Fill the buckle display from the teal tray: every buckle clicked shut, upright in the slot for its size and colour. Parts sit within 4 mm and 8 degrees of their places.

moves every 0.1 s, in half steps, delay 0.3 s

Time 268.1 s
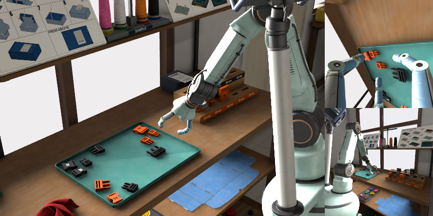C527 R506700596455581539498542409075t500455647i539522647m461523647e579578554

R462524451527452479500
R471524461525460480500
R483522478521470484500
R492514491512482492500
R497504497503494497500
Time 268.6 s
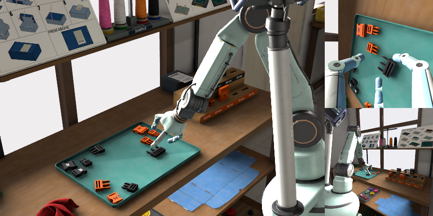C527 R494707581453580538547559434075t500455647i539522647m461523647e568582553

hold
hold
R501504502
R503508503501500502500
R503512503
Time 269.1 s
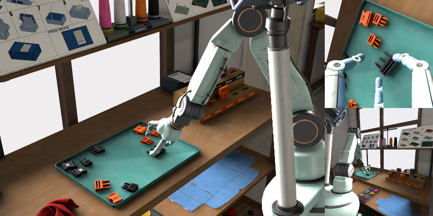C527 R492710578453579539560561448075t500455647i539522647m461523647e564584552

R500516500
R500516500
R500516500t500505500i496498500m504497500
R500512500
R500506500t500506500i496498500m505498500
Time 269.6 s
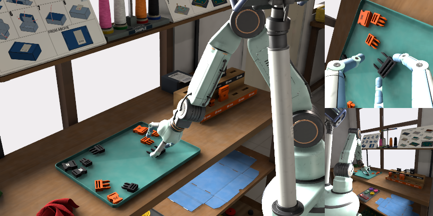C527 R492712578453579539560561448075t500455647i539522647m461523647e562585553

Rt500506499i495499500m505499500
Ri499501500m501501500
Ri495499499m505499499
Rt500505499i491497498m509497498
Rt500507498i488495497m512495497
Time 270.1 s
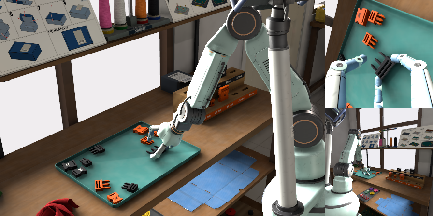C527 R493714578453579539560561448064t500462647i536519646m464519647e560587553

Ri488495498
hold
hold
R500498500
R500486500500500503500t500498501i491499499m510499499
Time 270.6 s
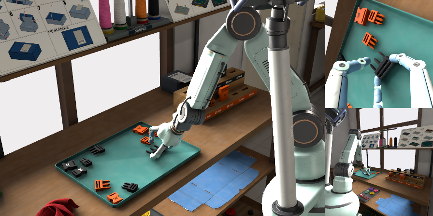C527 R492715578453579539560561448055t500470644i534516646m465516646e560587553

R501472502501504504500t500499500i490498498m511498498
R510458515498516507500i489498498m512497498
R516450531494530508500t500501500
R523452544491544508500
R526456554485554508500
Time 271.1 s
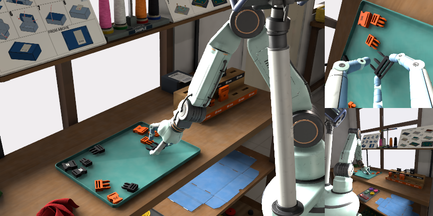C527 R493711579452578541557563447055t500470645i535516646m465516646e562585553

R529462557481558509500
R529464560480558510500
R530468561478558511500
R533470562477558513500
R534470563476558515500
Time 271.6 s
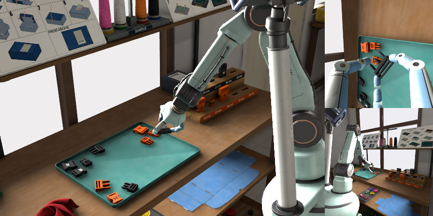C527 R499699591464580549526558423054t500470645i535516646m465515646e573580552

R533470562476556515500
R531472563476554518500
R533474564476554521500
R534476563476554524500
R536476565476554527500
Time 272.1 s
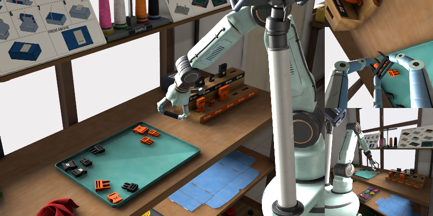C527 R508690610480588544468536413054t500470645i535516646m466515646e579578554

R533476564478550527500
R534478563477550528500
R536480565478550530500
R537480566481550533500
R537482566484548536500
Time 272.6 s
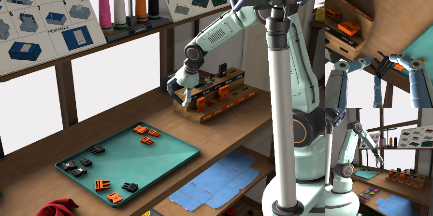C527 R517683628478591533424505435054t500470645i535516646m466515646e584577557

R536482565485548537500
R536484565485548537500
R536486565486546539500
R537488566489546539500
R536490565490546540500
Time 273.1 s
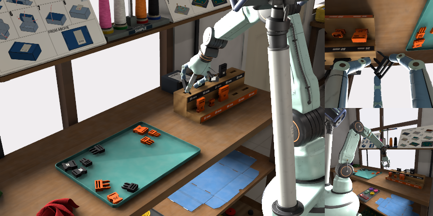C527 R527678646463588531408469477054t500470645i535516646m466515646e586578562

R536492565493546541500
R536494565493546541500
R536496562495546539500
R532502557496546538500
R523508541497540532500
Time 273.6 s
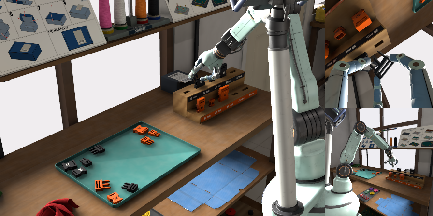C527 R537675665448574542425436520054t500471645i535515646m466515646e588579568

R514510525497530524500
R505506512498516513500
hold
R500500500
hold
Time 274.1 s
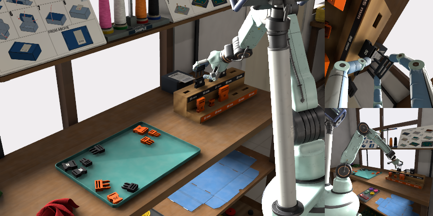C527 R543676676446561557457421544054t500470645i535515646m466515646e589582574

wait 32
R500502500501500502500
R500508497
R502510496503498503500
R500510497
R500512500
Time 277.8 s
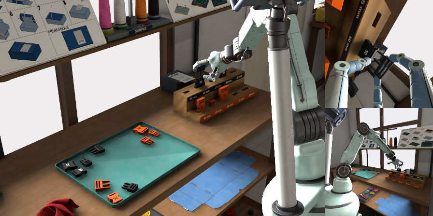C527 R543677676445561558458421544054t500471645i535515646m466515646e589582575

R500512500
R500510500
R500510500
R500512500
R500512500499500498500
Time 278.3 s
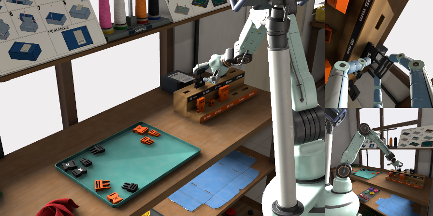C527 R543680676444560558459420543054t500471645i535515646m466515646e589583577

R500512500496500495500
R500510500495500497500
R500510500495500497500
R500510500496500495500
R500510500497500497500
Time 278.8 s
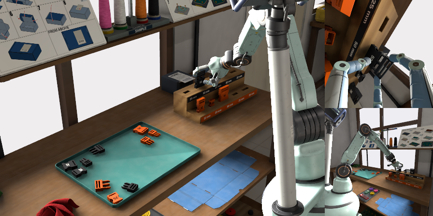C527 R543683676445562557457421544054t500470645i535515646m466515646e588584578

R500510500497500497500
R500504500
R500498500
R500494500
hold
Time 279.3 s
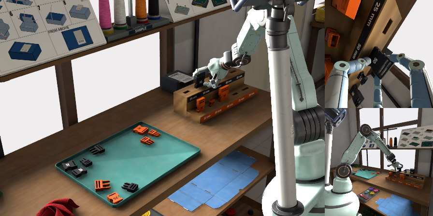C527 R543685676447565555455424547055t500470645i535516646m466516646e588585579

hold
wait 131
R500502500
R500504500m511498498
Rt500496501i493500499m507500499
Rt500490502i499503500m500504500
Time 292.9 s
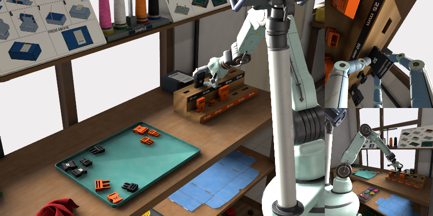C527 R543685676447565554455424547054t500471645i535516646m466515646e588585579

Rt500486501i504506500m496506500
Rt500489501i504506500m496507500
Ri504506500m496506500
Ri502503500m498502500
Ri500501500
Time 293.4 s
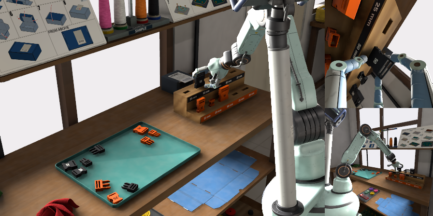C527 R543685676447565554455424547067t500459646i537520646m463520646e588585579

R500498500i500499500
R500486500
R497472497
R483460483496502501500
R463456464491504505500t500506500i495497500m505497500
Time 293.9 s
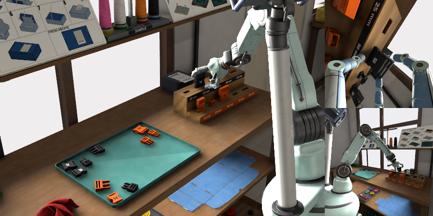C527 R543685676447565554455424547075t500455647i539523646m461523646e588585579

R440470441481510512500t500512500i490494500m510494500
R423494424468514518500t500512500i490494500m510494500
R413506417459518520500t500506500i496498500m505497500
R413512417458520521500t500503500i495498500m504498500
R415514415456522520500t500503499i497498499
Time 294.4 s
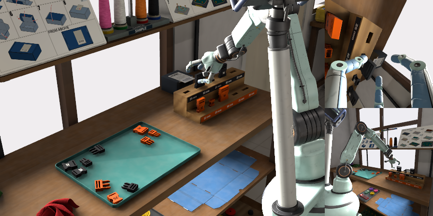C527 R534676666446567550463427557059t500464647i533519647m467519646e588580570

R415516415456522517500t500507498i492496498m507496498
R415516418456522517500t500502500i498499500m502499500
R415516418455522516500t500498501i500500501
R415518418455522513500i502501501m498501501
R415520418454524511500
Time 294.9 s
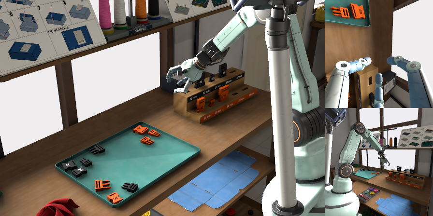C527 R510679642442574534489451587042t500472646i525515645m474515645e584579564

R415520418453524510500
R413520417453524510500
R415520418453526507500
R415520418453526504500
R415522418454526503500
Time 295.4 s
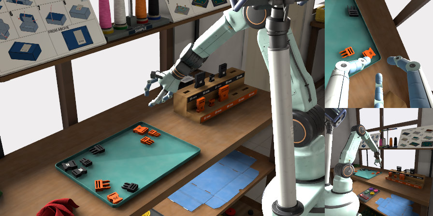C527 R489684621440578517511487599046t500469647i527515646m473516646e577581564

R415522418453526501500
R415522418453526498500
R415524418452526497500
R413526419454526496500
R414526421455526494500
